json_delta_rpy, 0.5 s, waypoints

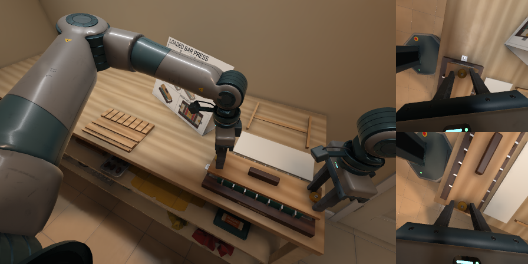R 439 -228 80, 0 0 -100, 99 11 0, 48. L 491 57 82, 0 1 -100, 98 21 0, 48. Base. Camera 133 22 567, 67 20 -72, 29 -96 0

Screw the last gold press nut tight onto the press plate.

{"right": {"position": {"x": -0.2, "y": -0.3, "z": 44.1}, "grip": 0.58}, "left": {"position": {"x": -12.3, "y": 2.4, "z": 45.4}, "rotation": {"roll": -0.4, "pitch": 0.0, "yaw": -0.2}, "grip": 0.59}}
